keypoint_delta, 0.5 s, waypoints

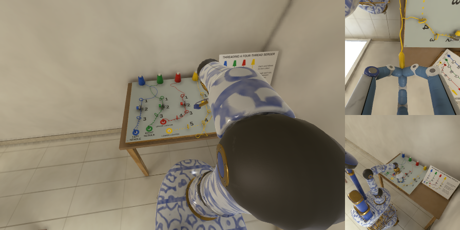R 234 439 369, 48 88 8, 30 -25 92, 0, tips 0 -7 133, 7 4 134, -6 4 132. Base. Head -6 51. Camera 1426, 0 78 62, 100 0 0

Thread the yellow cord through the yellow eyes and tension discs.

R528529489460515493461518493t500504498i497496497m503498498 B500500500 E501500
